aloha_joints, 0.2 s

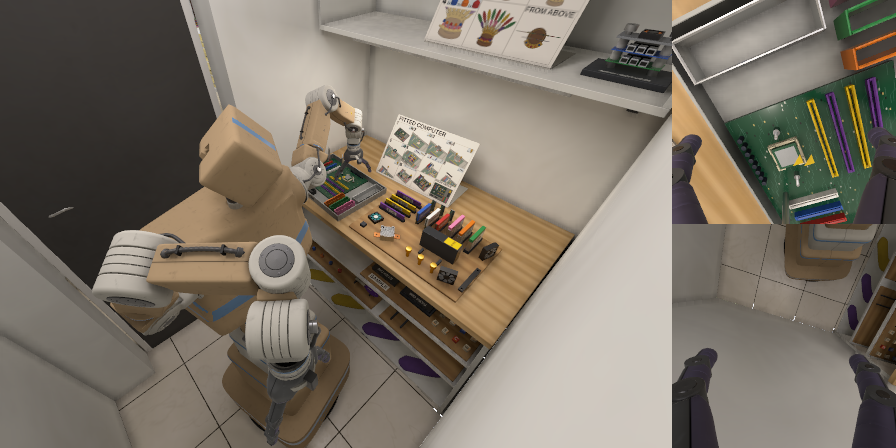R joints 152 4 -146 69 -85 71 35, 404 -243 379, 0 0 -100, 0 100 0, 126, tips 0 -74 146, 0 74 147. L joints 39 129 -103 88 -33 31 115, -53 710 76, 0 1 -100, -60 -80 -1, 126, tips 0 87 138, 0 -87 139. Torso joints 480. Base. Camera 560 -347 953, -40 59 -70, 84 54 -3
[0.685, 2.257, -1.791, 1.530, -0.575, 0.549, 2.010, 1.00, 0.000, 0.087, 0.138, 0.000, -0.087, 0.139, 2.660, 0.065, -2.542, 1.202, -1.476, 1.244, 0.616, 1.00, 0.000, -0.074, 0.146, 0.000, 0.074, 0.147, 0.480, 0.000, 0.000, 0.000]

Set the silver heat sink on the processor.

[0.601, 2.293, -1.672, 1.715, -0.557, 0.466, 1.870, 1.00, 0.000, 0.076, 0.145, 0.000, -0.075, 0.146, 2.661, 0.064, -2.541, 1.203, -1.477, 1.244, 0.617, 1.00, 0.000, -0.074, 0.146, 0.000, 0.074, 0.147, 0.480, 0.000, 0.000, 0.000]
